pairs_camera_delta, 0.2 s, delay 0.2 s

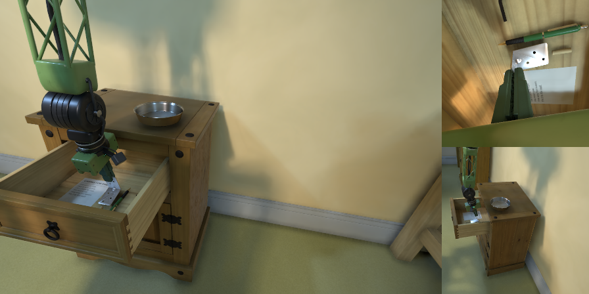R -323 98 631, -3 74 68, -18 66 -73, 1. Base. Camera 944, 8 -87 -48

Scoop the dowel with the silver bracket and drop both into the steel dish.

position x=-5 y=+18 z=-27 rotation rx=-0.8 ry=-0.2 rz=+0.2 grip=-1 | base forward=+0 left=+0 turn_left=+0.0
